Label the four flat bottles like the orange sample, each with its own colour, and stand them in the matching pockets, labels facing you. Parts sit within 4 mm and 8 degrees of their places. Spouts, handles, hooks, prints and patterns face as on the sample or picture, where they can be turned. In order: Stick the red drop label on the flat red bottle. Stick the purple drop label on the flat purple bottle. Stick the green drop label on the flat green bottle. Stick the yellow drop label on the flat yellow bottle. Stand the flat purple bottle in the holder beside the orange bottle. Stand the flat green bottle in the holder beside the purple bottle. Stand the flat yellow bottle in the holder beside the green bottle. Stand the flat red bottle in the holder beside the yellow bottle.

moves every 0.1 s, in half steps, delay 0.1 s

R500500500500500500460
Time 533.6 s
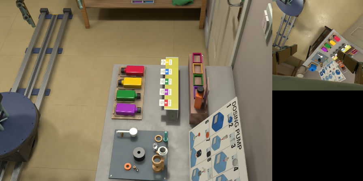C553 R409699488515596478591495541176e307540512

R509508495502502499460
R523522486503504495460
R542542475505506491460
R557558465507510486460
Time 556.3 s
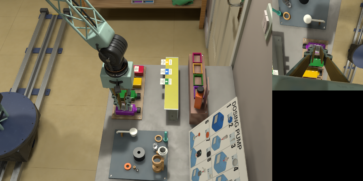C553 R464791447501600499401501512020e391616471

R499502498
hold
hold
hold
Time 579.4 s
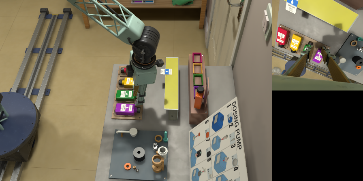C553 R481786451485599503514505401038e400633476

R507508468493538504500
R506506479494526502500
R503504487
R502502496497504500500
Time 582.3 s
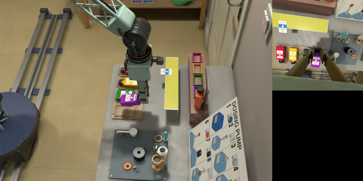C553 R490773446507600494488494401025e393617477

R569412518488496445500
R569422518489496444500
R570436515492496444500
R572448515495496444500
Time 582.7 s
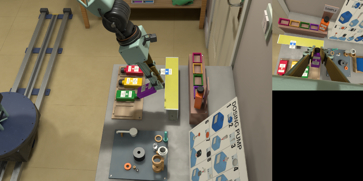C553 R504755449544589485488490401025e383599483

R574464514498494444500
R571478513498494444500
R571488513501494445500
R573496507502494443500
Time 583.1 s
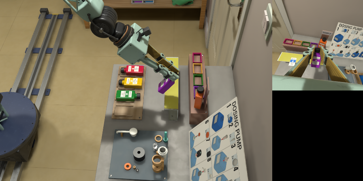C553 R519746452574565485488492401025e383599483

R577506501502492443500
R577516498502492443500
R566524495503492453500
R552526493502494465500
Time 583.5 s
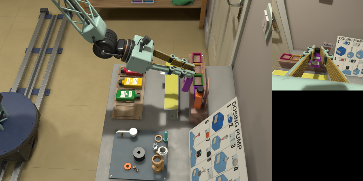C553 R534746453593534490490498401025e394617478

R530518493502496477500
R513510497
R502502499499500496500
R500502500
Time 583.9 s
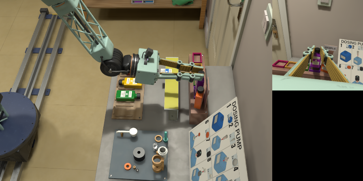C553 R541749452598517493493500400025e400633474

hold
hold
hold
R502510499
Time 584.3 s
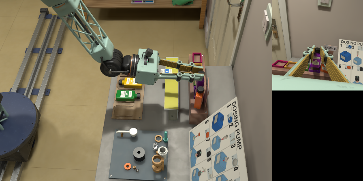C553 R541749452598517493493500400025e400633475

R502520499
R502526499
R500524500
R500520500
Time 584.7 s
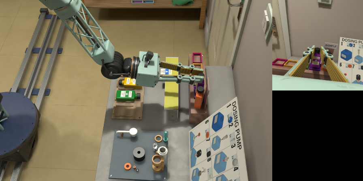C553 R541753452598517493493500400025e401636474

R500520500
R500514500
hold
hold
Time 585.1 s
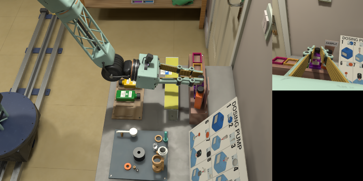C553 R541756452598516493493500400025e402639474

R500504500498500501513
R500502500
hold
hold
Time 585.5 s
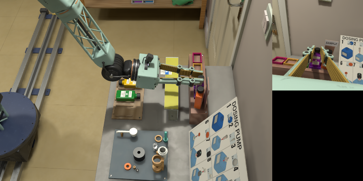C553 R541756452598517493493500400033e402639474

hold
hold
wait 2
R480494504502502506500
R457488505502502512500
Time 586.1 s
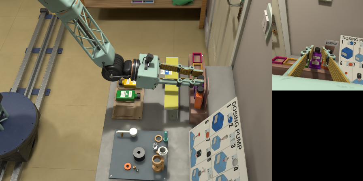C553 R541756452598517493493500400038e402639474

R435484510501504526500
R428494511499504540500
R426500515500504550500
R431508514499504555500
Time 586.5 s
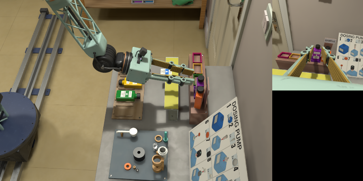C553 R530754453594531491490499400038e396624476

R438518516499504558500
R435516515499504558500
R436520514500504560500
R436526514502504558500
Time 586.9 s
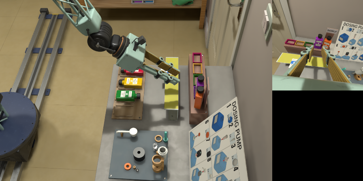C553 R516757456577562488489494401038e388606482

R439534514503504557500
R438542513503504557500
R441550513506502557500
R442554512508502556500
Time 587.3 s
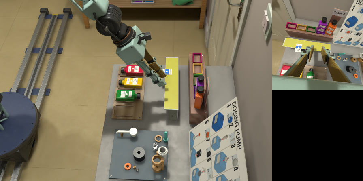C553 R504763459549587488490492401038e386602487

R443560513511502556500
R445564512512502555500
R446570511512500552500
R449568511513500549500
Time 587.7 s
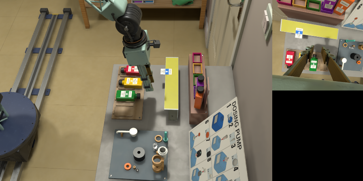C553 R492775462513599494491495401038e394614486

R458558509511500541500
R471542506509500529500
R484522503504500515500
hold
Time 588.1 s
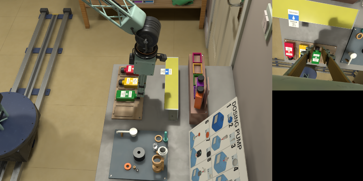C553 R483786463485599501492500400038e402633483

hold
hold
hold
R497516500500502500500
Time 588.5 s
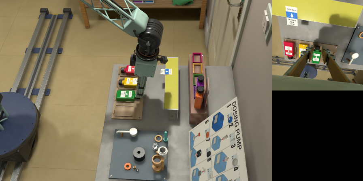C553 R483787464483599501492500400038e403635483

R497530500
R497536500
R497530500
R497522500500500500500
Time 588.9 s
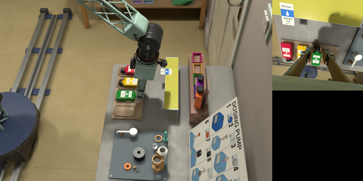C553 R482793464483599502491500400038e404638483

R497518500500500500483
R500508500
R500504500
hold
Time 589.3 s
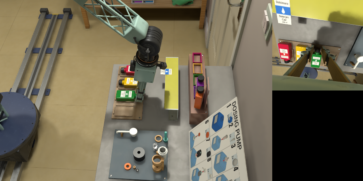C553 R482796463483598502491500400031e405641482

hold
hold
R500478500500500497495
R500452500498500494500
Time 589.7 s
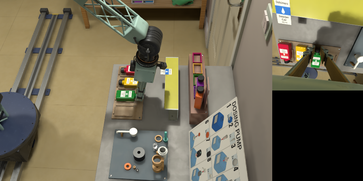C553 R482796463483599502491500400025e405641483

R508422501497500487500
R521410503495500478500
R542400507493498467500
R560394510488498455500
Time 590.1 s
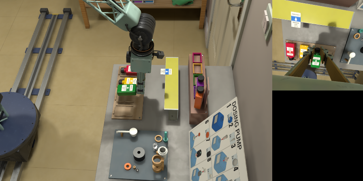C553 R485781464496600499491498400025e399626484

R567398512489498449500
R567402512489500446500
R567412509492498444500
R570424509492498444500
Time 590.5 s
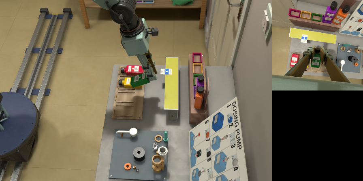C553 R499760466532594491491494401025e387603490

R572440508495498444500
R576452510495498444500
R576464507497498443500
R576476510498498444500
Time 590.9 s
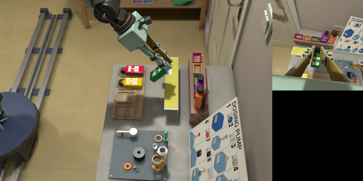C553 R514748467565575488490493401025e382595492

R577488508499496443500
R578496506499496443500
R579508501501496442500
R578518497501496445500
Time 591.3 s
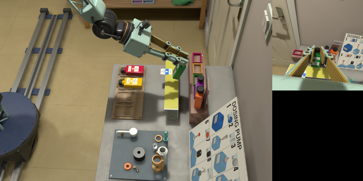C553 R529745469588546489490497401025e389605491

R566524495500496453500
R550526495499496464500
R527516495500498479500
R513510497
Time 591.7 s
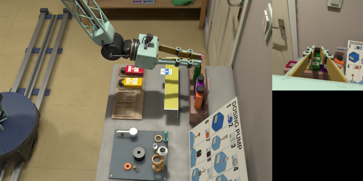C553 R542749469598519492492500400025e401628487

hold
hold
hold
hold
R502512499
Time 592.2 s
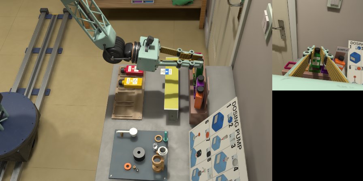C553 R543749468598517492492500400025e403632487

R502520499
R502526499
R500524500
R500522500
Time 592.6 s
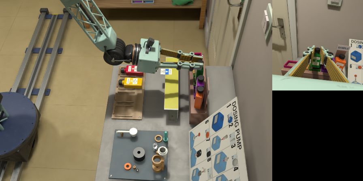C553 R543753468598517492492500400025e404635486

R500518500
R498510501
hold
hold
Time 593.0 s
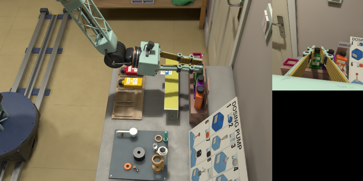C553 R543756468598517492492500400025e405638486

hold
R500502500500500500513
hold
R500500500
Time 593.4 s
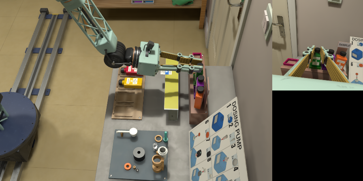C553 R543756468598517492492500400032e405638486

hold
hold
hold
R480494501501500504500
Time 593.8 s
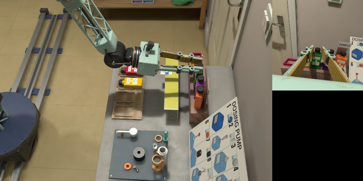C553 R543756468598517492492500400038e405638486

R456490503501500507500
R427488509501502510500
R412498513502502512500
R393510522500502513500
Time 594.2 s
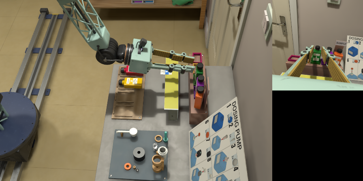C553 R532755469597522491491500400038e402631486

R380520522500502513500
R374528527499502514500
R374532527499502514500
R377538527498502517500
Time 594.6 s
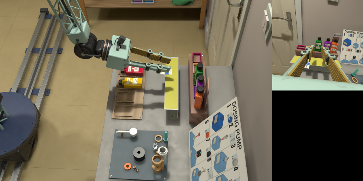C553 R507759474595530489489499401038e397620489

R378548526498502517500
R381554526498500517500
R383562525498500517500
R386568525497500518500
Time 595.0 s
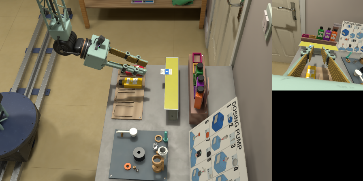C553 R482768479591540488489497401038e396616491

R390572524497500518500
R401572522498500517500
R413568518497500515500
R436554514497500513500
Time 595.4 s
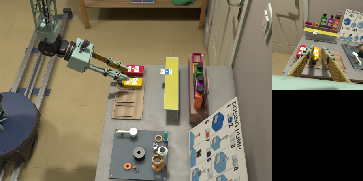C553 R461782484586550487489494401038e399621493

R456536510499500508500
R478520505499500506500
hold
hold
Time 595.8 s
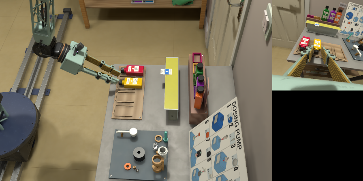C553 R453789485583553487489492401038e402627494

hold
hold
R508512501
R516524500500498500500
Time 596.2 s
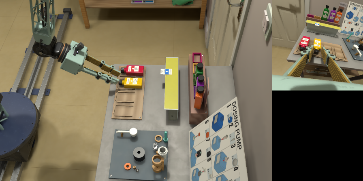C553 R453789485583554487489492401038e401626494

R518530500
R514524498
R510518499
R507512499501500502483
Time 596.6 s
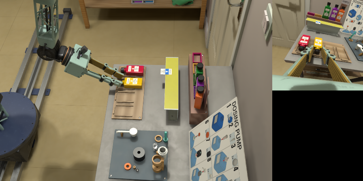C553 R456794485583554488490492401038e404631493

R504508499
R503504500500500500500
hold
hold
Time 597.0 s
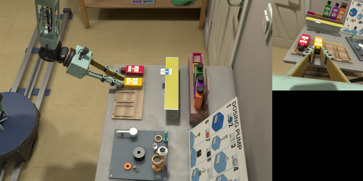C553 R457795485583554488490492401025e404633493

hold
R500480500500500500495
R501456502504502499500
R509430508517510499500
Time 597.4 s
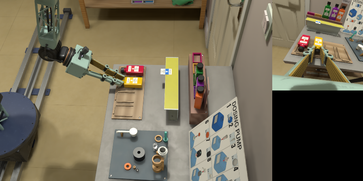C553 R457793485583554488490493401025e404632493

R520420515530520498500
R535422523545530501500
R546428527558538501500
R556432529565544503500
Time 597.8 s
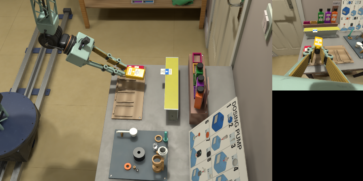C553 R462778489581557488474518405025e396614498

R560432531567546502500
R564434527567550502500
R569442523567552502500
R574446519567552502500
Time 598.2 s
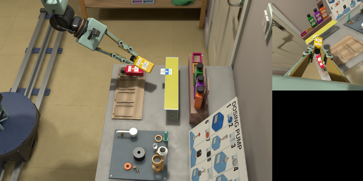C553 R475765495576564489444556438025e385597505

R577448514565552500500
R577456508564554501500
R581458503561556501500
R582464499561558501500
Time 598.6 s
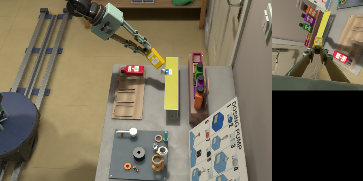C553 R491755497570571491428570494025e379590508

R584468495559560502500
R581472487557560502500
R580476483554558502500
R574482480548556501500
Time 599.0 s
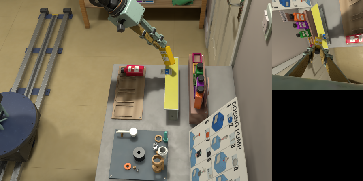C553 R508749496563578494436556552025e380591507

R570486478544552502500
R570490478541552502500
R580494477543554501500
R585500471544558502500
